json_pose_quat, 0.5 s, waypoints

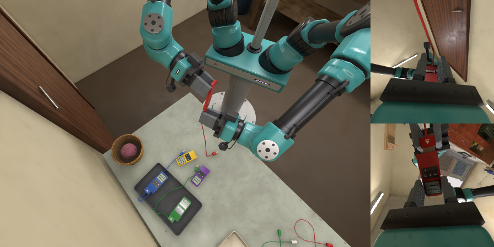R 605 -35 374, 17 94 -30, -87 0 -50, 39. L 648 -13 289, 1 -100 1, 86 1 51, 25. Camera 913 72 805, -37 -23 -90, -48 88 -3
{"right": {"position": [0.605, -0.035, 0.374], "rotation": [0.542, -0.665, 0.454, 0.242], "gripper": 0.039}, "left": {"position": [0.648, -0.013, 0.289], "rotation": [0.618, 0.609, 0.353, -0.350], "gripper": 0.025}}

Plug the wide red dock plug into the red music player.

{"right": {"position": [0.605, -0.034, 0.374], "gripper": 0.029}, "left": {"position": [0.644, -0.013, 0.297], "rotation": [0.626, 0.599, 0.358, -0.346], "gripper": 0.015}}
